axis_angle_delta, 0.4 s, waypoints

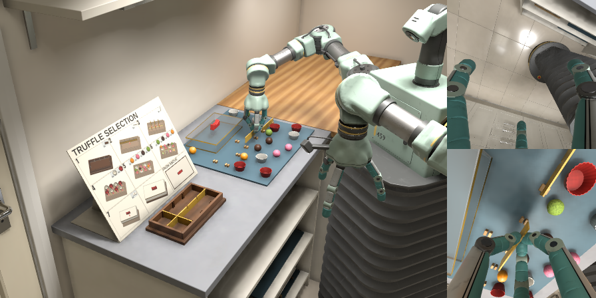R 228 -581 910, 0 1 -100, -61 79 0, 0, tips 0 -9 146, 5 4 146, -6 4 145. L 409 192 1158, 0 0 -100, 0 -100 0, 142, tips 0 82 147, 71 -41 147, -71 -41 147. Base. Camera 1008 903 1786, -35 -79 -50, -92 40 0

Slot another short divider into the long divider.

right position: 11.6 10.6 3.1; rotation: -0.04 0.04 -1.00 27.1; gripper: 0.9; thumb: 0.0 1.7 -1.0; index: -1.5 -1.5 -1.3; middle: 1.5 -1.4 -1.3
left position: 0.0 0.0 0.0; rotation: -0.51 -0.86 -0.04 0.1
base: 0.0 0.0 0.0
